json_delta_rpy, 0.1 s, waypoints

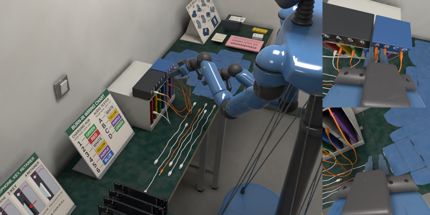R 484 -297 146, 74 -17 -65, -23 -97 0, 17. L 637 -162 241, 80 0 -61, 0 -100 0, 17. Base. Camera -48 1467 1395, 33 -71 -62, -91 -41 -1

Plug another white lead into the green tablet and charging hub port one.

{"right": {"position": {"x": -2.6, "y": 4.7, "z": -11.9}, "rotation": {"roll": 0.5, "pitch": 1.6, "yaw": -7.0}}, "left": {"position": {"x": -59.8, "y": 3.4, "z": 7.3}, "rotation": {"roll": 0.3, "pitch": -1.1, "yaw": -0.1}}, "base": {"forward": -0.3, "left": 0.0, "turn_left": 0.0}}
